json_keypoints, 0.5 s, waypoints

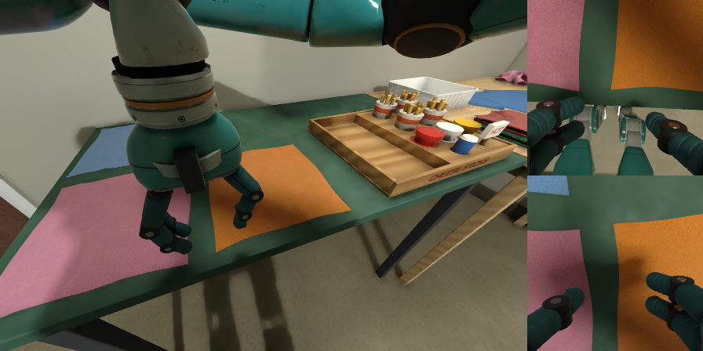R 538 -15 74, 0 0 -100, -1 -100 0, 53, tips 0 -35 145, 12 35 147, -12 34 147. L 338 -15 73, 0 0 -100, 0 -100 0, 52, tips 0 35 146, 12 -34 146, -12 -34 147. Base. Head -20 40. Camera 188 -29 273, 72 -26 -64, -34 -94 0
{"right": {"points": [537.6, -14.7, 193.8, 538.2, 21.4, 73.7, 537.9, -51.3, 73.9], "thumb": [0.0, -35.3, 145.5], "index": [11.5, 34.6, 146.6], "middle": [-11.5, 34.3, 146.8]}, "left": {"points": [338.1, -15.3, 193.2, 338.3, -51.2, 73.1, 338.3, 21.2, 73.3], "thumb": [0.0, 35.2, 145.7], "index": [11.5, -34.2, 146.5], "middle": [-11.5, -34.4, 146.7]}, "base": [0.0, 0.0, 0.000], "head": [-0.350, 0.700]}

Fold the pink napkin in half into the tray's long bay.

{"right": {"points": [537.3, -15.4, 193.9, 538.2, 20.3, 73.9, 537.8, -51.3, 74.0], "thumb": [0.0, -34.9, 145.4], "index": [11.5, 35.5, 146.5], "middle": [-11.5, 34.0, 146.8]}, "left": {"points": [337.9, -15.1, 193.1, 338.7, -51.1, 73.1, 338.1, 20.9, 73.1], "thumb": [0.0, 35.0, 145.8], "index": [11.5, -33.9, 146.4], "middle": [-11.5, -34.7, 146.7]}, "base": [17.3, 80.1, 0.002]}
